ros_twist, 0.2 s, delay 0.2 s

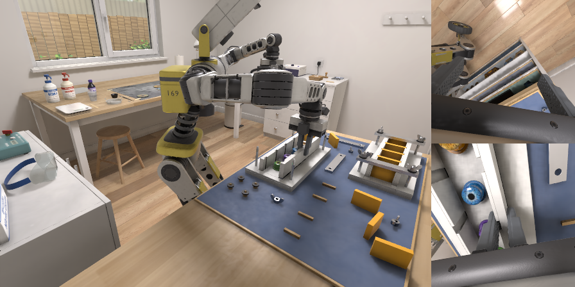R 419 -186 68, -1 -1 -100, 83 -56 -1, 13. L 330 350 200, 0 0 -100, 100 9 0, 110. Base. Camera 207 -981 452, -11 90 -42, 99 13 1

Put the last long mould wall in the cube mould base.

right_twist: {linear: {x: 0.007, y: 0.011, z: -0.002}, angular: {x: 0.00, y: 0.00, z: 0.00}}
right_gripper: {position: 0.000}
left_twist: {linear: {x: 0.000, y: 0.000, z: 0.000}, angular: {x: 0.00, y: 0.00, z: 0.00}}
left_gripper: {position: 0.110}
cmd_vel: {linear: {x: 0.000, y: 0.000}, angular: {z: 0.00}}
